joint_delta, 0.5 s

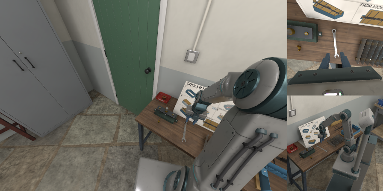R joints 20 12 9 128 -3 40 3, 424 -77 140, 0 0 -100, -22 -98 0, 34. Torso joints 493. Base. Camera 5 166 711, 72 14 -67, 19 -98 0

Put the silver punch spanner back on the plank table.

done
